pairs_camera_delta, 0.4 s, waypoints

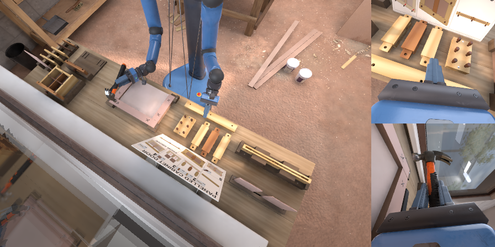R -413 -249 1034, -82 52 -22, 8 -27 -96, 28. L 112 -47 957, -22 90 38, -93 -30 19, 0. Base. Camera 1739, -7 -35 -93

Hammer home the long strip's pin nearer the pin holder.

R: position x=+1 y=-7 z=-13 rotation rx=-2.6 ry=-0.6 rz=+0.4 grip=-28 | L: position x=+1 y=-1 z=+0 rotation rx=-0.1 ry=-0.1 rz=+0.0 grip=+1 | base forward=+0 left=+0 turn_left=+0.0
